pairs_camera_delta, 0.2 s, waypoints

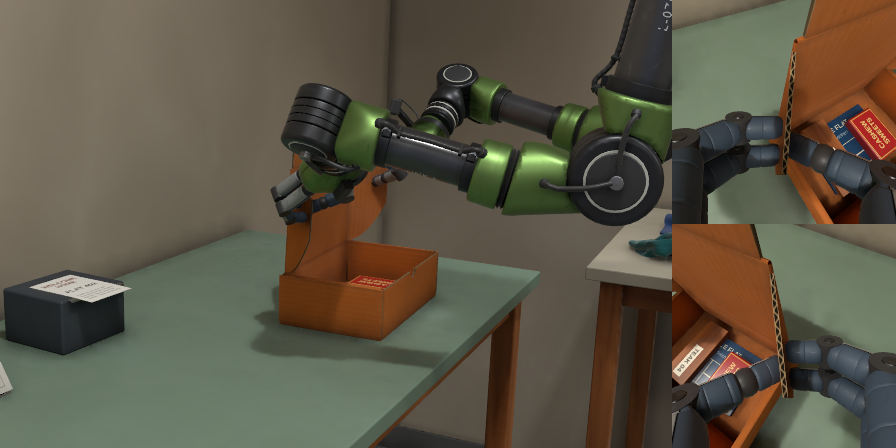R 59 -65 1571, -74 67 -2, -21 -21 95, 0, tips 0 -6 128, 12 8 130, -12 9 130. L -48 -15 1334, -39 50 77, 86 -10 50, 0, tips 0 7 128, 12 -8 130, -12 -9 130. Base. Camera 455, 3 -97 -22

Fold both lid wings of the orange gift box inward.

R: position x=+2 y=+5 z=-9 rotation rx=-1.4 ry=+10.5 rz=+2.3 thumb thumb_x=+0 thumb_y=+10 thumb_z=-7 index index_x=+0 index_y=-8 index_z=-4 middle middle_x=+0 middle_y=-9 middle_z=-4 | L: position x=+9 y=+1 z=+6 rotation rx=+0.9 ry=-9.5 rz=-3.1 grip=+1 thumb thumb_x=+0 thumb_y=-10 thumb_z=-7 index index_x=+0 index_y=+9 index_z=-5 middle middle_x=+0 middle_y=+7 middle_z=-4 | base forward=+0 left=+0 turn_left=+0.0
